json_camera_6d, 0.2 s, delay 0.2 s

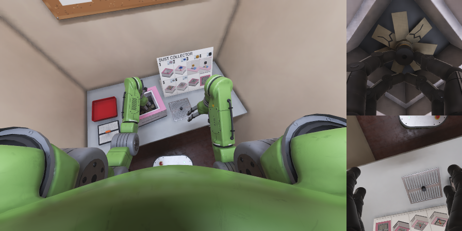R 160 4 643, 0 42 91, -100 4 -2, 126, tips 18 -74 147, 18 74 147, -18 74 147, -18 -74 147. L -212 -56 842, 0 42 91, 91 37 -17, 22, tips 18 19 146, 18 -19 146, -18 -5 141, -18 6 141. Base. Camera 1619, 0 -41 -91
{"right": {"position": [0.160, 0.004, 0.643], "rotation": [0.046, 0.909, -0.415, -0.999, 0.042, -0.019], "gripper": 0.126, "thumb": [0.018, -0.074, 0.147], "index": [0.018, 0.074, 0.147], "middle": [-0.018, 0.074, 0.147], "ring": [-0.018, -0.074, 0.147]}, "left": {"position": [-0.212, -0.056, 0.842], "rotation": [0.408, -0.831, 0.379, 0.913, 0.370, -0.171], "gripper": 0.022, "thumb": [0.018, 0.019, 0.146], "index": [0.018, -0.019, 0.146], "middle": [-0.018, -0.005, 0.141], "ring": [-0.018, 0.006, 0.141]}, "base": [0.000, 0.000, 0.000]}

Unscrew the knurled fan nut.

{"right": {"position": [0.160, 0.005, 0.643], "rotation": [0.046, 0.909, -0.415, -0.999, 0.042, -0.019], "gripper": 0.126, "thumb": [0.018, -0.074, 0.147], "index": [0.018, 0.074, 0.147], "middle": [-0.018, 0.074, 0.147], "ring": [-0.018, -0.074, 0.147]}, "left": {"position": [-0.198, -0.056, 0.841], "rotation": [-0.365, -0.846, 0.388, 0.931, -0.333, 0.149], "gripper": 0.007, "thumb": [0.018, 0.001, 0.139], "index": [0.018, 0.008, 0.134], "middle": [-0.018, 0.005, 0.135], "ring": [-0.018, -0.005, 0.136]}, "base": [0.000, 0.000, 0.000]}
